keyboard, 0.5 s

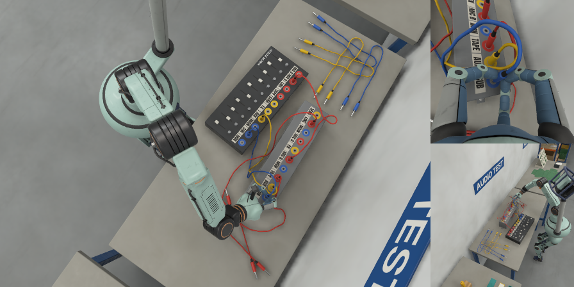R 194 1159 48, 74 57 36, 46 -2 -89, 8, tips 0 -16 133, 7 8 131, -4 9 131. Base. Camera 2143, 0 98 21, 100 0 0

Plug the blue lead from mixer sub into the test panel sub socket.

> d2 f27 w3 k4 j8 z3 thumb 0 1 -1 index 0 -1 -1 middle 1 -1 -1
